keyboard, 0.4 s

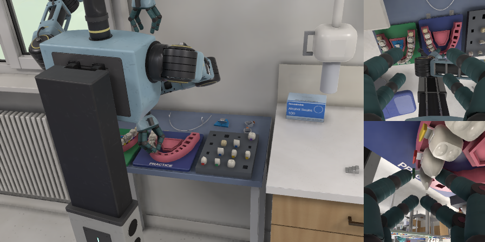R -170 847 1259, 26 88 -40, 82 2 57, 25, tips 18 -22 130, 19 19 131, -19 2 127, -19 -15 129. L -171 432 1472, 0 100 0, 92 0 -40, 50, tips 19 33 131, 19 -33 131, -19 -33 131, -19 33 131. Base. Camera 913, -4 50 86, 100 8 0

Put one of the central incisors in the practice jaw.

R> d28 r32 s3 q4 z27 thumb 0 -7 1 index 0 10 0 middle 0 22 2 ring 0 -13 1
